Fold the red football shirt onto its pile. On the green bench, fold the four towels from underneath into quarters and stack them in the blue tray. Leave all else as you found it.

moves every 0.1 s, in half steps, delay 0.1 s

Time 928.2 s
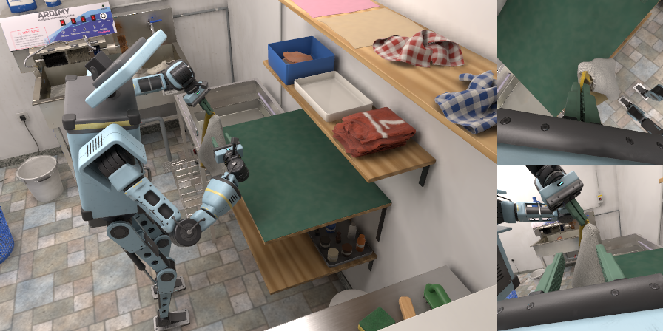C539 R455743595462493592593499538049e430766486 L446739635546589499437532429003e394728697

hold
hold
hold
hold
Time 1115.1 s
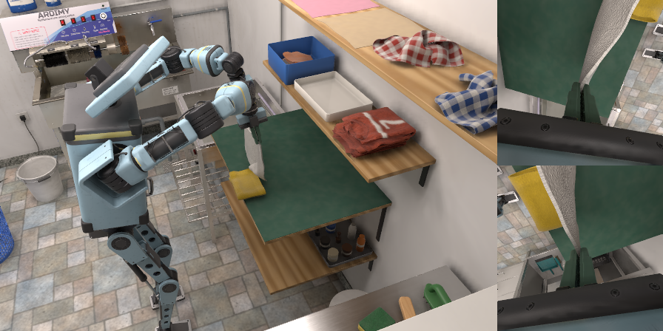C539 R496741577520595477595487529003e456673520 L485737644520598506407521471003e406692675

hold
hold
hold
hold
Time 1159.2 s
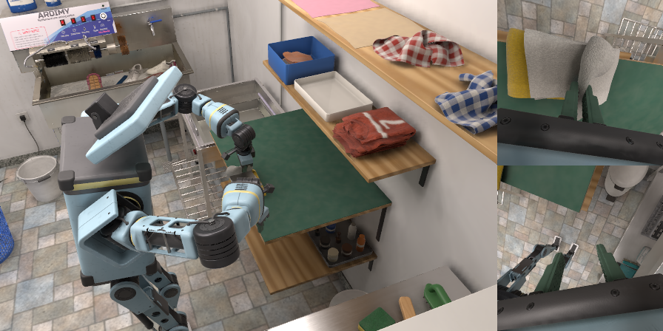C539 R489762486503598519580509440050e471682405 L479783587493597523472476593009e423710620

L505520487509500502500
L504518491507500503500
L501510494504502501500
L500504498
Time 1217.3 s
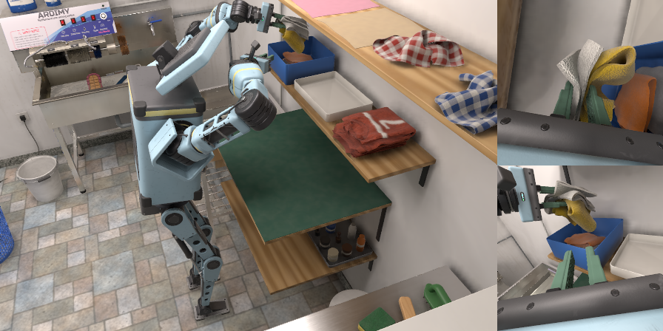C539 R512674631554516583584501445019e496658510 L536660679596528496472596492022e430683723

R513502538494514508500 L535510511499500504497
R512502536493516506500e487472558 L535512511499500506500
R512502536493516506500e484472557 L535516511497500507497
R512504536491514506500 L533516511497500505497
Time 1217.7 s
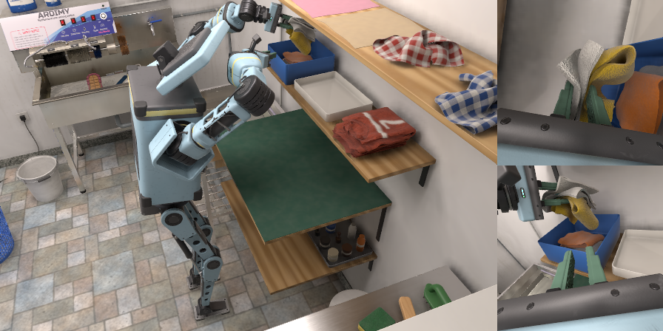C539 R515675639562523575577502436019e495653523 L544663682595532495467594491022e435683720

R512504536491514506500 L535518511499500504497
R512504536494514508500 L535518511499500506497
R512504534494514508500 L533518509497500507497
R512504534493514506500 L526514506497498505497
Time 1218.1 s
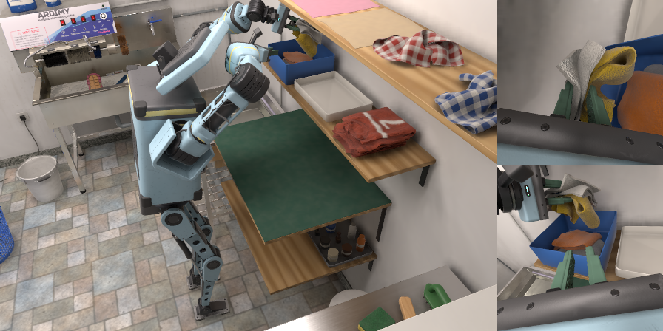C539 R518676647568531566569502428019e492650535 L552667684593536495463592490021e440684717

R512502536493516506500 L517510504
R512504536493516506500 L509506504500500502497
R510504535494514508500e480496556
R508502527495510505500 L500500500500500500497
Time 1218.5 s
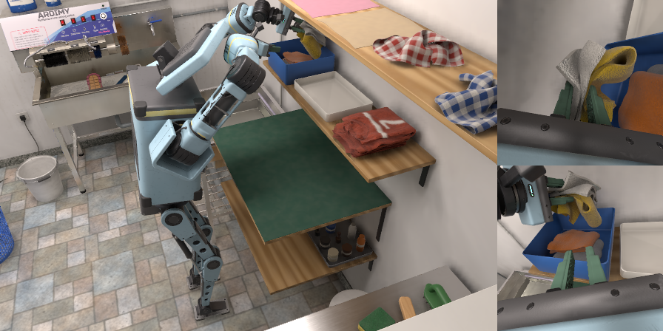C539 R520677655573538556561501421019e489649548 L556669686592538495461591488021e443684715

R506500519497508503500 L498498498500500500497
R504502509 L500502498
L500500498500500500497
R500498500500500500500
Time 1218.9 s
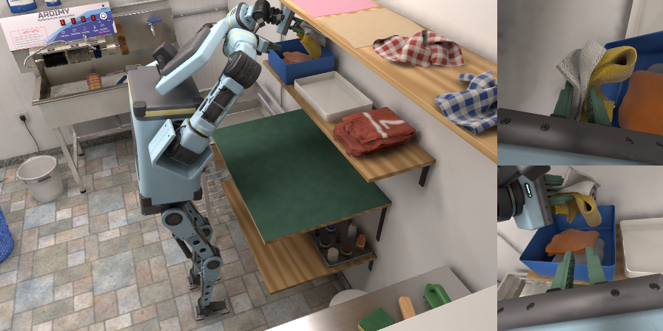C539 R522677659575542550556500417019e487649555 L556669686592539495461591489021e443684715

L500498500500500500497
hold
L500500500
L500500498498500500497
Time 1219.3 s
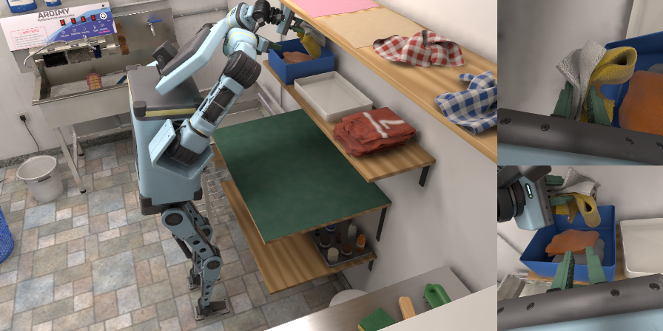C539 R522677659576542550556500417019e486649555 L556669686592538495461592489021e443684715

hold
hold
hold
hold
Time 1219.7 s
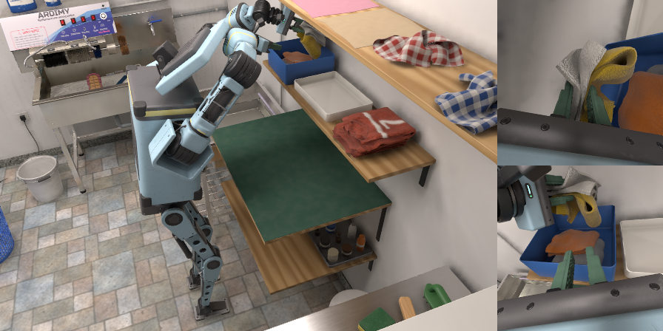C539 R522677659575542550556500417019e486649555 L556669685592538495461591488021e443684715

hold
hold
hold
hold
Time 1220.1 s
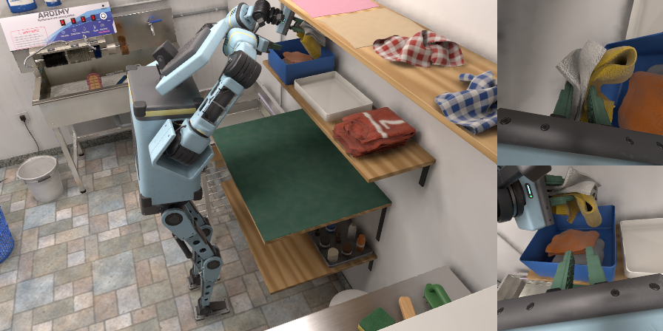C539 R522677659575542550556500417019e486649555 L556669685592538495461591488021e443684715

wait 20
L504502501500500502500
L511506502499500504500
L516512500499500506500
L519514502497500507497
L521514501497500507497
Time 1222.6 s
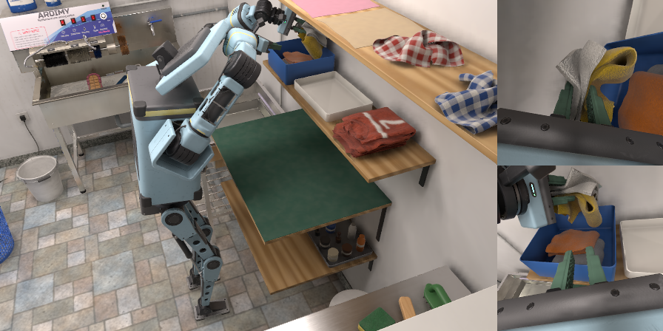C539 R522677659575542550556500417019e486649555 L558671686591541495459590488021e445684714

L521514501498500509500
L518516500498500511497
L516516500496500511497
L514516499495500513497
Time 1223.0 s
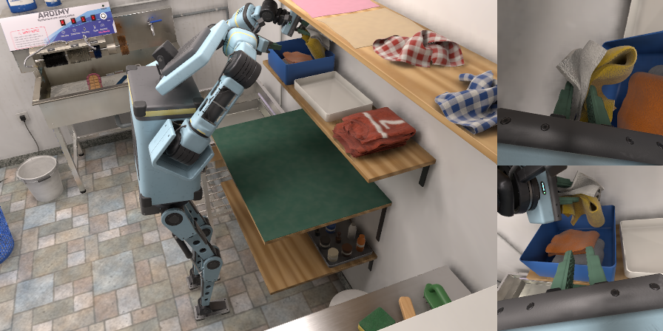C539 R522677659576542550556500417019e486649555 L563674686589546494454588487021e449684710

L512516499495500513497
L510516498497500513497
L508518498497500513497
L505518497497500513497
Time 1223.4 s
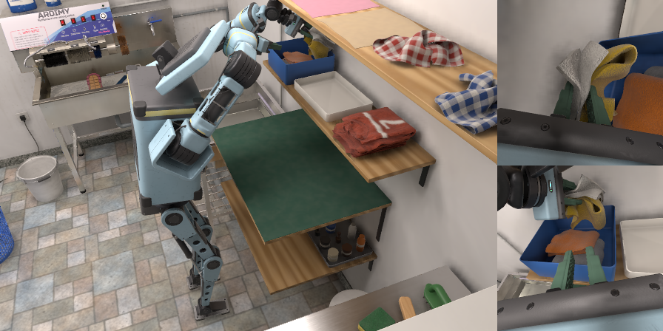C539 R522677659576542550556500417019e486649555 L565677686584554492446583484021e453683706

L503520497495500513497
L502518498496500511497
L500514500498498509497
L500506500499498506497
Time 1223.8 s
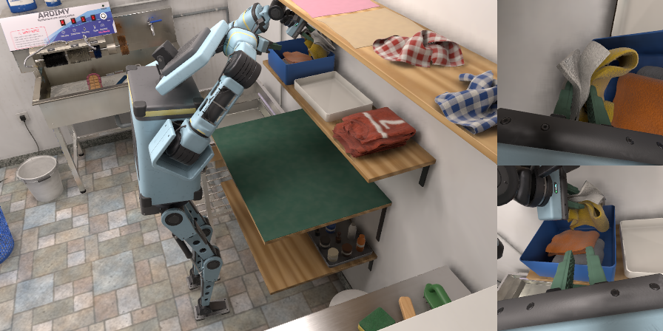C539 R522677659575542550556500417019e486649555 L566681685579560491439577482021e455683703

L500502500498500502497
L500500500498500500497
L500500500500500500497
L500500500500500502497
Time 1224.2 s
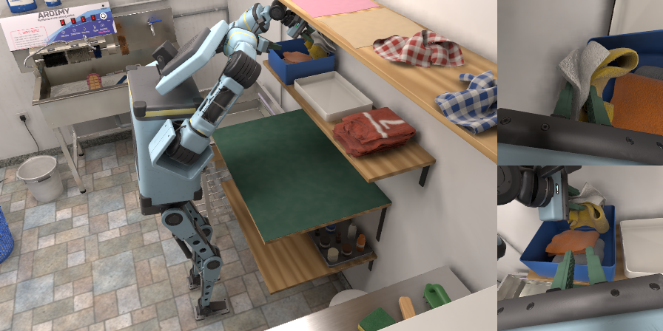C539 R522677659575542550556500417019e486649555 L566682685578562491437576481021e456683702

L500500500500500502497
L500500500500500500497
L500500500500500500497
hold
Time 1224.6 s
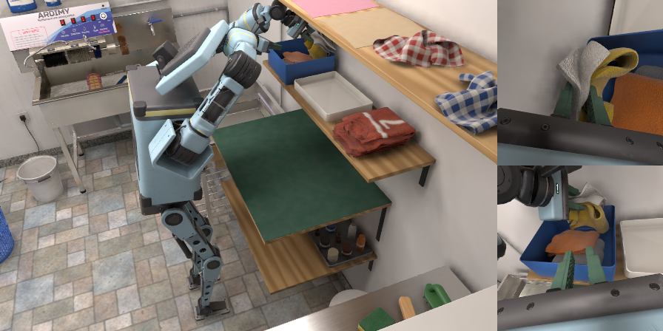C539 R522677659575542550556500417019e486649555 L566682685578562491438576482021e456683702

L500500500498500502497
L500500498498500500497
L500500498500500500497
hold
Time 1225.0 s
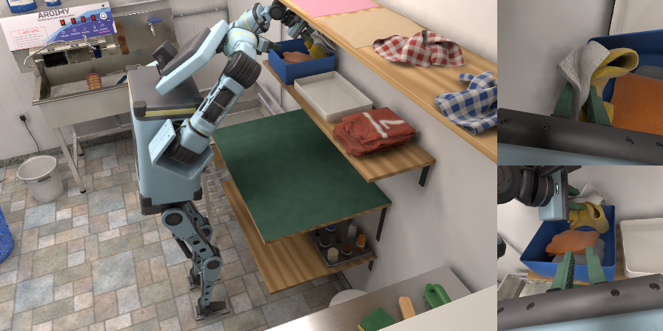C539 R522677659575542550556500417019e486649555 L566682685578562491437576481021e456683702

hold
hold
L500500500
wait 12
L498504498499500504500
L495508497497500507500
L495510495496500509497
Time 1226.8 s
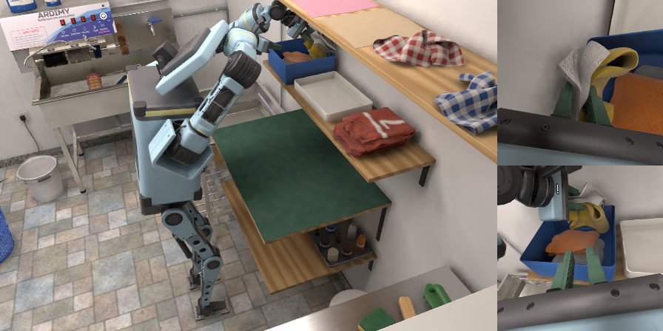C539 R522677659575542550556500417019e486649555 L566683685577563491437575482021e456683702

L492514494496500511497
L490514494497500513497e501490494
L487514495497500513497
L485512495497500513497
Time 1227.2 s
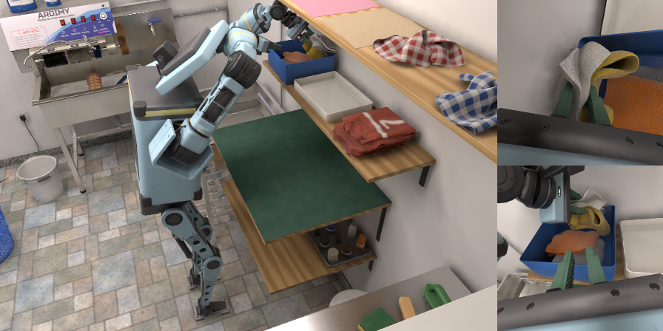C539 R522677659575542550556500417019e487649555 L564685684573568489432570480021e456682701

L483510496497500513497
L483512496495500513497
L485512497494500512497
L487510499498500509497
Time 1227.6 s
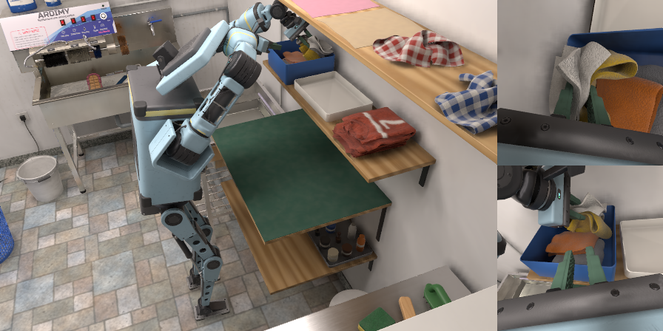C539 R522677659575542551556500417019e487649555 L561688683566574487426563478021e456682701

L489506498498500509497
L493504497499500506497
L498502498498500502497
L500500500500500500497
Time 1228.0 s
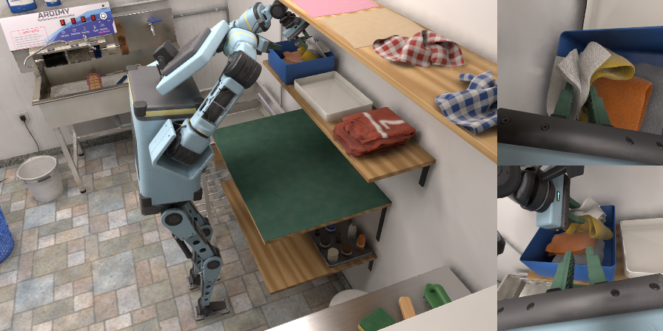C539 R522677659575542550556500417019e487649555 L559689682563577486423559477021e457682701

L500500502500500500497
L500500500500500502497
L498500500498500502497
L500500498498500502497
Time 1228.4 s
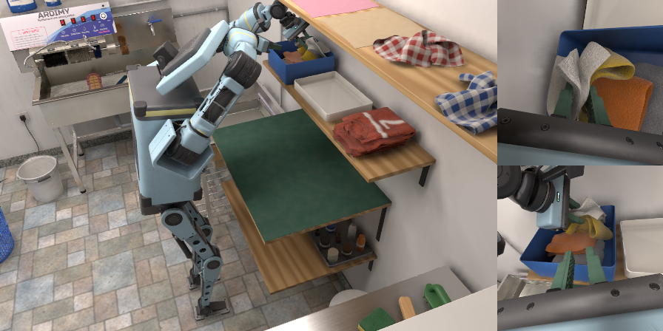C539 R522677660575542550556500417019e487649555 L559689683563577487423559477021e456682701

L500500500500500500497
L500500500500500500497
hold
hold
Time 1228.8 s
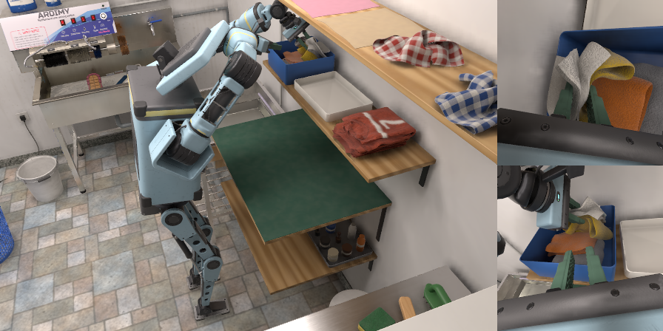C539 R522677659575542550556500417019e487649555 L559689682563576486423559477021e456682701

L500500498500500502497
hold
L498500500498500500497
L498500500498500500497
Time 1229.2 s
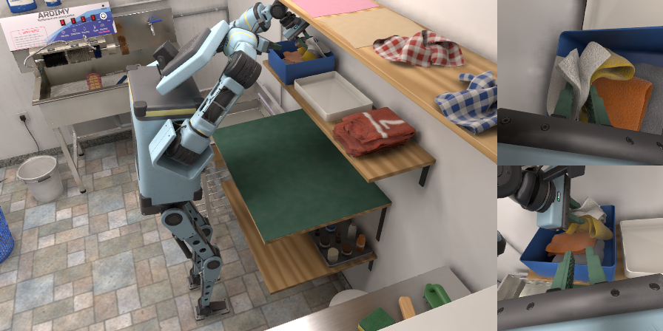C539 R522677659575542550556500417019e487649555 L559689682563577487423559477021e457682701

hold
hold
L500500500
hold
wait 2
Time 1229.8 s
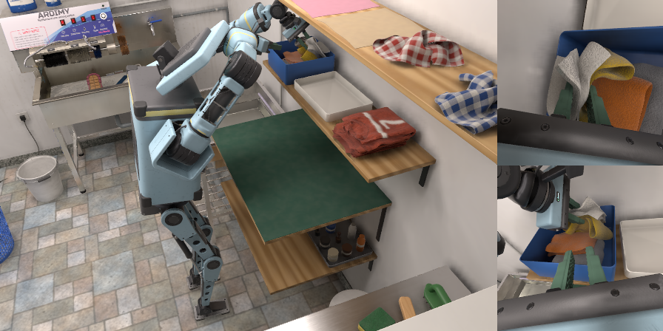C539 R522677659575542550556500417019e487649555 L559689682563576486423559477021e456682701

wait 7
L494502501499500504500
L490504502499500506500
L484506504498500509497
L480508502496500511497
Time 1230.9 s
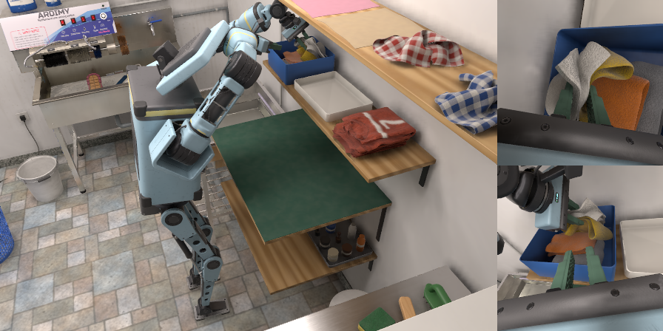C539 R522677659575542550556500417019e487649555 L558690683561578486421557477021e456682701

L476510503497500513497
L478510503497500513497
L478510503496500511497
L478508503496500511497
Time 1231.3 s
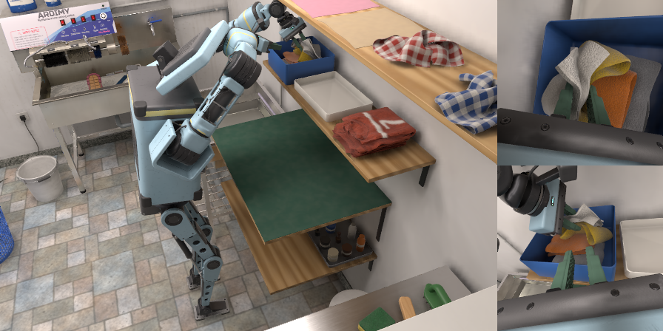C539 R522677659575542550556500417019e487649555 L553692683554582484417550476021e455682702

L476510503497500513497
L478508503497500513497
L482506502496500509497
L486506501497500507497
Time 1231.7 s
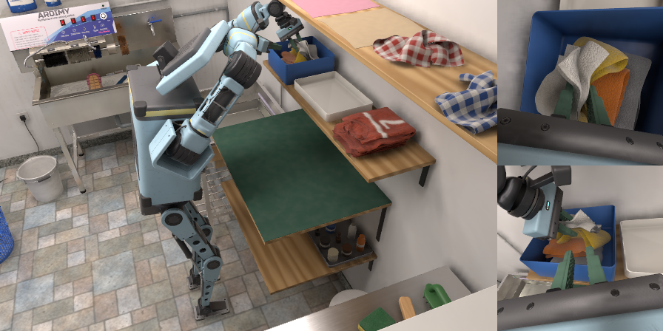C539 R522677659575542550556500417019e487649555 L548694684548586482413543475021e455682703

L492504502499500504497
L498502500500500502497
L500500500500500502497
L500500500500500502497
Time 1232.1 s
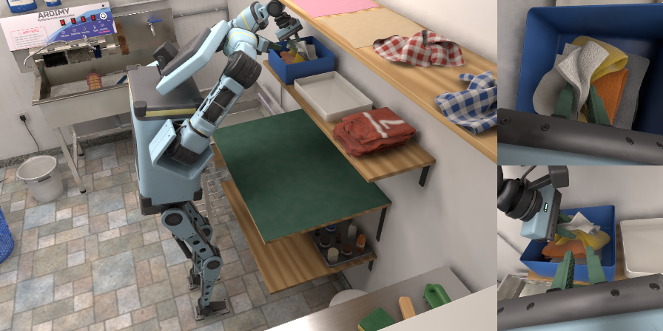C539 R522677659575542550556500417019e487649555 L547694684547586482413542474021e454682704

L500500498498500502497
L498500500498500502497
L498500500500500500497
L500500500500500500497
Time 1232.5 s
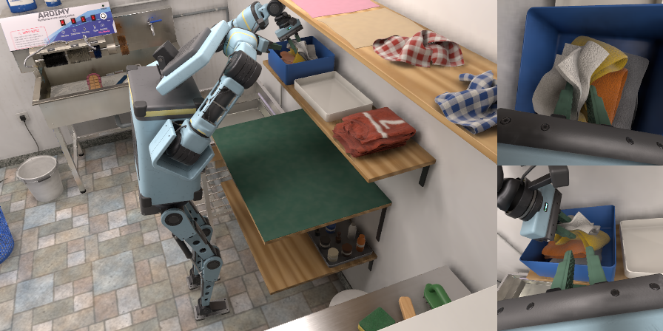C539 R522677659575542550556500417019e487649555 L547694684546587481412541474021e454682704

L500500500500500502497
L500500500500500502497
L500500500500500500497
L498502500498500500497
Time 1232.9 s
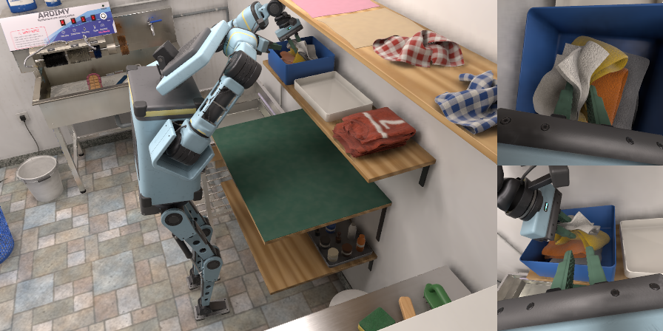C539 R522677659575542550556500417019e487649555 L547694684546587482413541475021e454682704

L498500500498500502497
hold
hold
L500502500500500500497
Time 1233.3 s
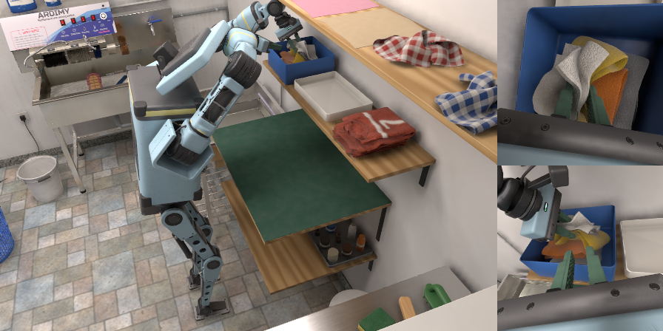C539 R522677659575542550556500417019e487649555 L547694684546587481412541474021e454682704

hold
L498500500500500502497
hold
hold
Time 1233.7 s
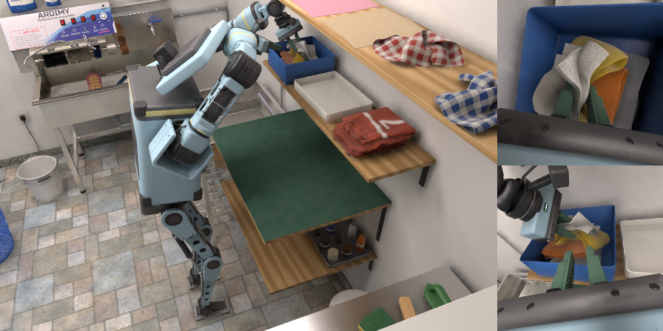C539 R522677660575542550556500417019e487649555 L547694684546587481413541475021e454682704

hold
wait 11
L496502499498500502500
L491504498497500505500
L487508499497500507500
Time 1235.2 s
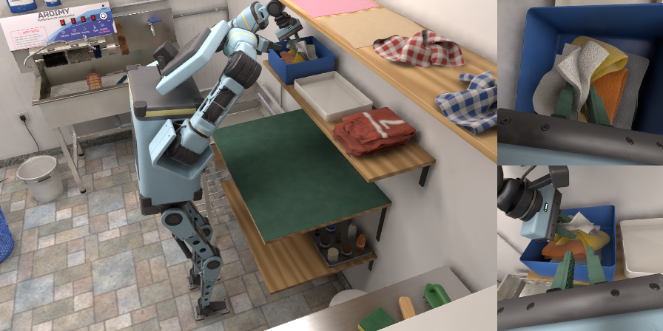C539 R522677659575542550556500417019e487649555 L547694684546587481412541475021e454682704

L485510497498500509500
L485510497498500511500
L485510497498500511500
L487514497496500511500
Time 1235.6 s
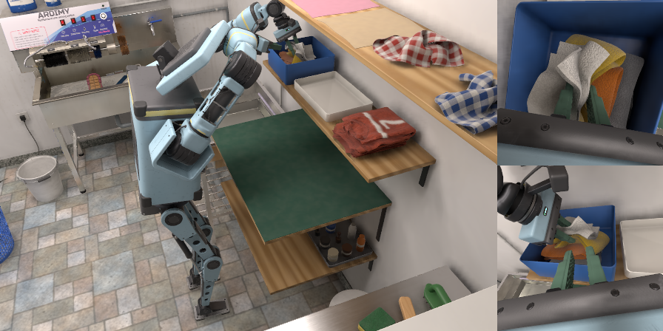C539 R522677659575542550556500417019e487649555 L544696684542589480411536474021e454683705

L489516496496500511500e502496498
L491514498496500511500
L494510499
hold
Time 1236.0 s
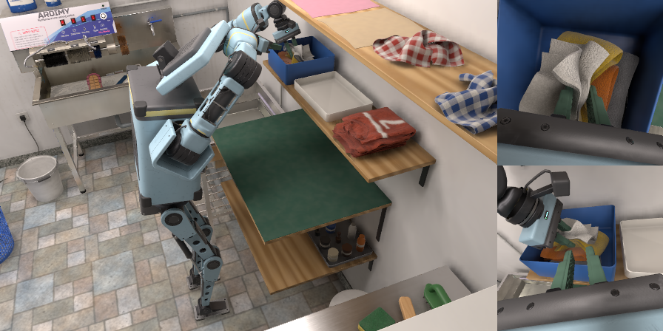C539 R522677659575542550556500417019e487649555 L542698683536591478408530473021e454683705

L498506500499500504500
R500500500
L500504500
hold
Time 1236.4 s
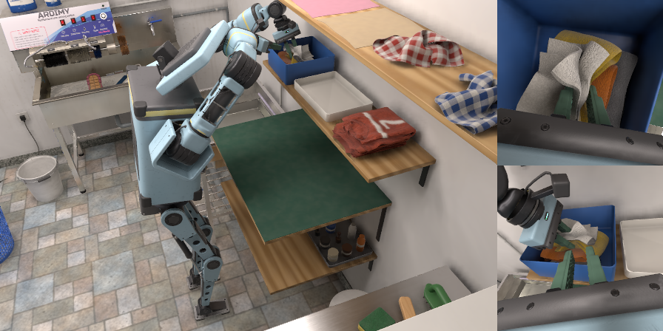C539 R522677659575542550556500417019e487649555 L542699683535591477408529473021e454683705

hold
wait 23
L498504500500500502510
L494504499
L491504498500500502512
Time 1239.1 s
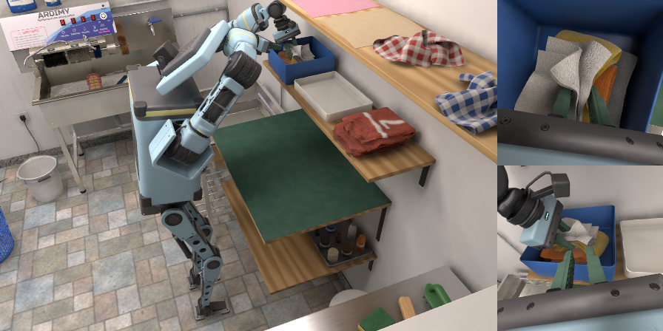C539 R522677659575542550556500417019e487649555 L541699683535591477408529473031e454683705

L491502496
L491500496500500502511
L489498496
L491496498500500500500
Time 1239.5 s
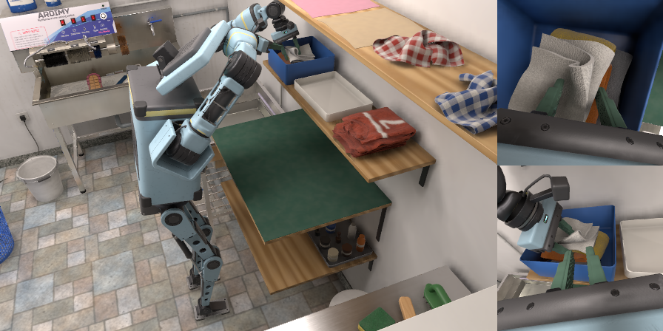C539 R522677659575542550556500417019e487649555 L539699682534591478408528473054e453683706

L496494499501500496500
L500490500502500491500
L500484502503500485500
L502482502506500480500
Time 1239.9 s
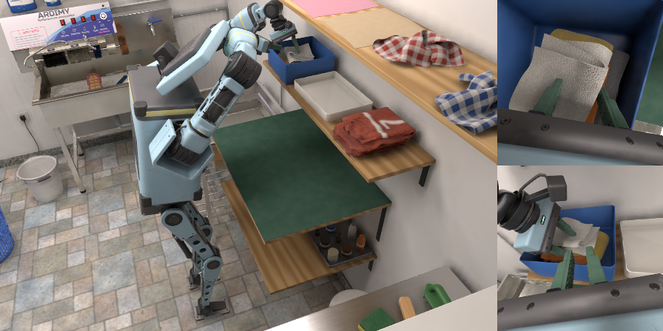C539 R522677659575542550556500417019e487649555 L538698682537591479409531473055e451683708

L502480502505500478500
L502478502505500478500
L503478503505500478500
L502478502507500478500
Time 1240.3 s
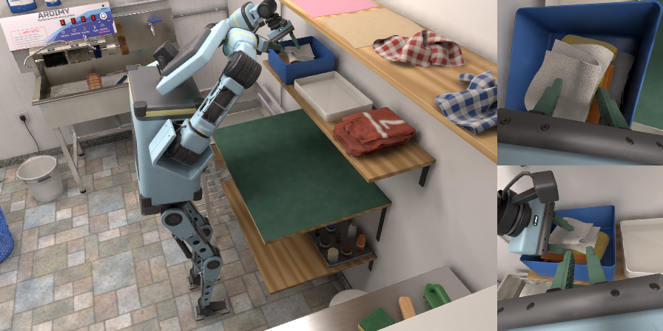C539 R522677659575542551556500417019e487649555 L539693682551584482415546475054e447684712

L500478502507500478500
L498474500505500478497
L496474501505500478497
L494474499506500480500e475496516
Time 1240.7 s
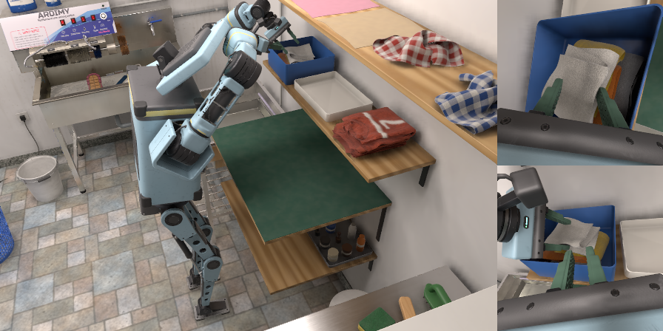C539 R522677659575542551556500417019e487649555 L539688683564576486424560477051e442685716

L493472497506500480500
L492470500506500480500
L491474498506500482500
L494482499503500487500
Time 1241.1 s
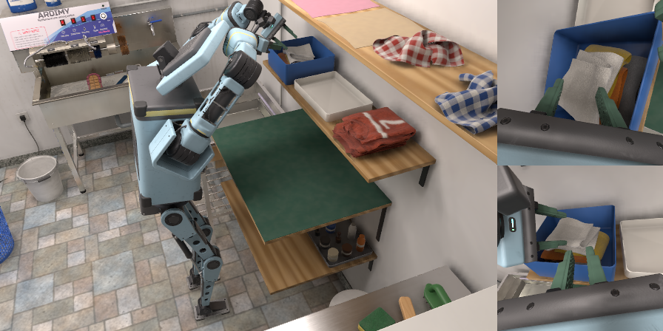C539 R522677659575542551556500417019e487649555 L537682682575566490434572480051e437684719

hold
L500500500500500498500
L502500500
hold
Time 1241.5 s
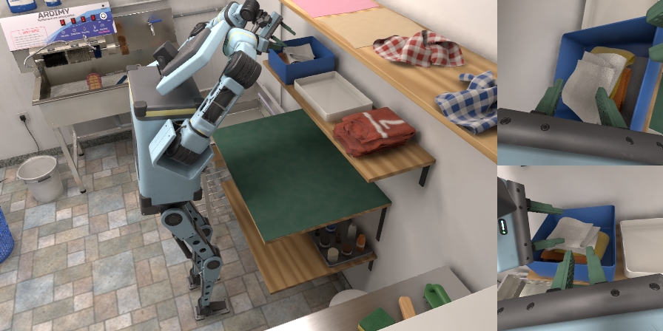C539 R522677659575542550556500417019e487649555 L537680682579561491438577481051e436685721

L500500500
hold
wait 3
L490496502502500498500
L479490505502500498506
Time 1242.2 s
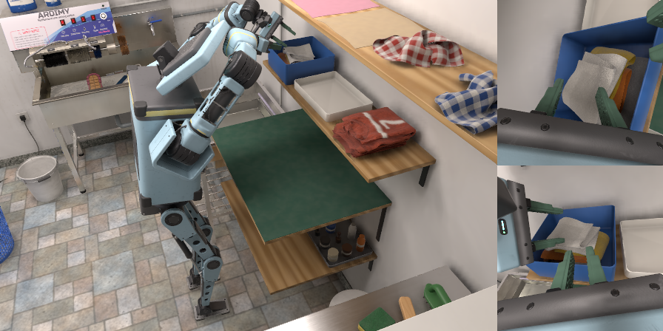C539 R522677659575542550556500417019e487649555 L537680682579561491438577481051e436685721

L467484507503500495500
L461482509503500493508
L463482510505502493500
L471486509508504492503
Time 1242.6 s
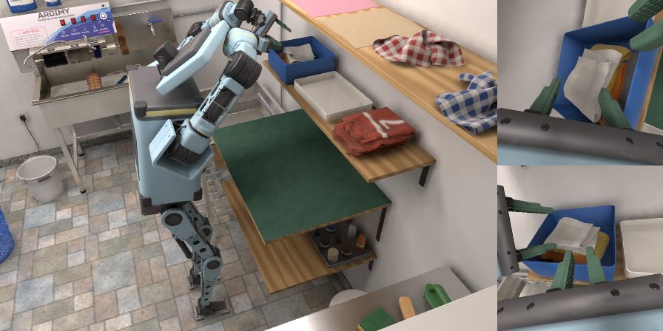C539 R522677659575542551556500417019e487649555 L530677684581558492441579483060e430685723

L481492506515506495500
L489496507520508498500
L495498505524510497500
L499502504524510497505
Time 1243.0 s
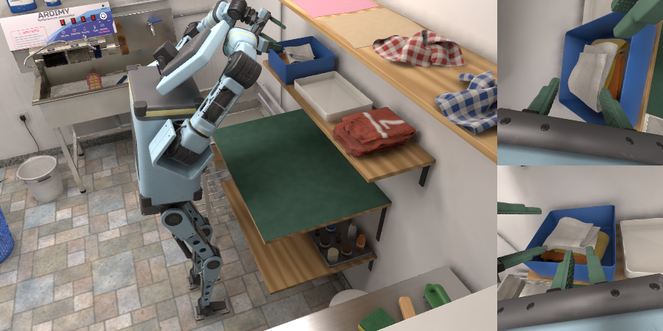C539 R522677659575542550556500417019e487649555 L526675685583555494444583494063e426685725

L501502504524510499500
L501502504524508499500
L500502502524508497500e496492499
L500502502524510497504
